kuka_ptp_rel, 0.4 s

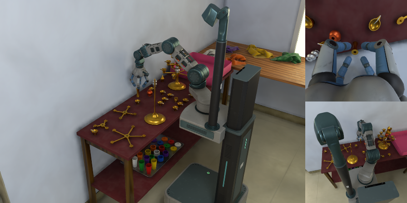R joints 36 -38 47 75 2 54 -31, 691 -90 115, 7 -2 -100, 85 52 5, 47, tips 0 -33 157, 33 0 158, 0 33 158, -33 0 158. Torso joints 594. Base. Camera -709 1617 1273, 51 -69 -51, -80 -60 0

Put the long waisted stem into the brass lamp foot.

PTP_REL {A1 1.94, A2 -3.20, A3 0.36, A4 3.30, A5 2.76, A6 -8.86, A7 -7.96}
